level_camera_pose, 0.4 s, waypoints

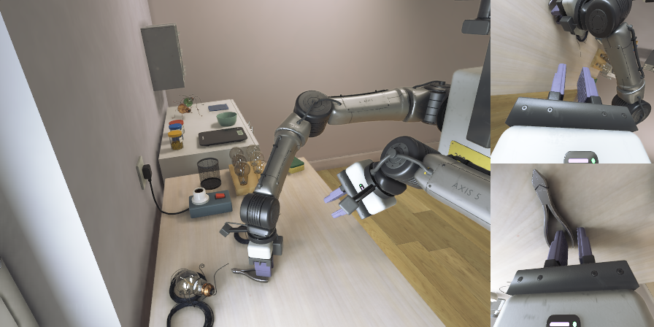R -1 593 606, 0 100 0, 23 0 97, 20. L 157 375 543, -56 71 43, -35 -67 66, 23. Base. Camera 605, -4 44 90, 100 8 0
R500648402500600500523500597020 L539594386444571543465433566023 B500500500

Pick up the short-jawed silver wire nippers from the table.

R500648402500600500523500597000 L539593386
